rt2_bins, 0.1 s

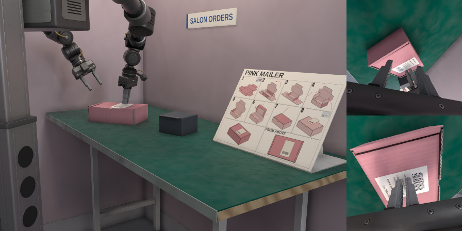R 607 -54 95, -1 17 -99, -100 -1 1, 8. L 644 134 161, 1 -61 -79, 71 -55 44, 50. Base. Camera -891 -819 338, 93 33 -18, 33 -94 0

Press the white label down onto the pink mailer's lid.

0 128 128 129 128 128 128 197 128 128 128 128 128 128 139 128 128 128
